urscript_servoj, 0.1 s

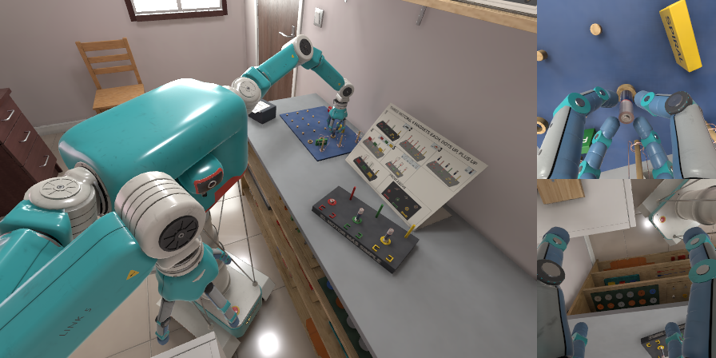R joints 82 69 -43 124 114 -109 -12, 339 -247 324, 0 0 -100, 0 100 0, 126, tips 0 -73 123, 72 0 123, 0 72 123, -72 0 123. L joints 56 105 -108 69 -47 51 35, 234 762 55, 0 1 -100, 23 97 1, 25, tips 0 20 123, 20 0 124, 0 -19 124, -19 0 124. Torso joints 425. Base. Camera 516 -326 745, -37 61 -70, 85 53 2
servoj([1.4251, 1.2127, -0.7441, 2.1658, 1.9818, -1.9003, -0.2103]) # right
rq_move(0) # right
set_thumb([0.000, -0.073, 0.123]) # right
set_index([0.072, 0.000, 0.123]) # right
set_middle([0.000, 0.072, 0.123]) # right
set_ring([-0.072, 0.000, 0.123]) # right
servoj([0.9821, 1.8336, -1.8784, 1.2082, -0.8282, 0.8898, 0.6081]) # left
rq_move(203) # left
set_thumb([0.000, 0.020, 0.123]) # left
set_index([0.020, 0.000, 0.124]) # left
set_middle([0.000, -0.019, 0.124]) # left
set_ring([-0.019, 0.000, 0.124]) # left
set_torso([0.425])
set_base([0.000, 0.000, 0.0000])

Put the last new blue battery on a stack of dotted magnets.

servoj([0.9814, 1.8337, -1.8785, 1.2091, -0.8284, 0.8885, 0.6082]) # left
rq_move(228) # left
set_thumb([0.000, 0.014, 0.123]) # left
set_index([0.014, 0.000, 0.124]) # left
set_middle([0.000, -0.013, 0.124]) # left
set_ring([-0.013, 0.000, 0.124]) # left
set_base([0.000, 0.000, 0.0004])
